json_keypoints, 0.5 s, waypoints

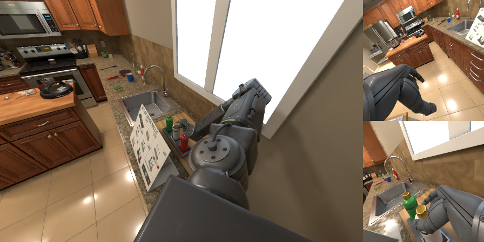R 356 -571 1088, 85 0 -53, 0 -100 0, 22, tips 14 14 104, 13 60 105, 5 38 58, -8 35 49, -18 34 45. L 426 346 1253, -9 -24 -97, -94 34 0, 37, tips 12 -5 104, 13 -73 106, 5 -37 62, -9 -34 55, -18 -33 50. Base. Head -65 42. Camera 87 -76 1619, 32 -68 -66, -91 -42 0
{"right": {"points": [254.6, -571.1, 1151.4, 356.2, -549.7, 1087.7, 356.3, -591.6, 1087.5], "thumb": [13.8, 14.2, 103.8], "index": [13.1, 59.5, 104.8], "middle": [4.9, 37.7, 58.1], "ring": [-8.2, 34.9, 49.4], "little": [-18.3, 33.8, 44.9]}, "left": {"points": [436.8, 375.2, 1368.9, 399.3, 356.1, 1253.0, 452.6, 336.8, 1252.8], "thumb": [12.3, -5.3, 104.5], "index": [12.9, -72.5, 105.6], "middle": [5.5, -36.7, 62.4], "ring": [-8.7, -33.9, 55.5], "little": [-18.2, -33.0, 50.1]}, "base": [0.0, 0.0, 0.000], "head": [-1.134, 0.727]}

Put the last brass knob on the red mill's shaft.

{"right": {"points": [254.2, -570.3, 1159.4, 356.1, -550.0, 1095.9, 356.1, -591.4, 1096.1], "thumb": [12.3, 15.0, 104.7], "index": [12.6, 62.8, 105.6], "middle": [4.9, 36.4, 61.4], "ring": [-8.2, 34.4, 53.8], "little": [-18.2, 32.7, 48.5]}, "left": {"points": [436.7, 375.1, 1369.0, 399.1, 355.8, 1253.1, 452.6, 336.5, 1253.0], "thumb": [12.2, -4.6, 104.5], "index": [12.9, -73.2, 105.6], "middle": [4.7, -36.2, 62.2], "ring": [-8.7, -34.0, 55.6], "little": [-18.0, -33.1, 50.1]}, "base": [0.0, -0.1, 0.001], "head": [-1.127, 0.727]}
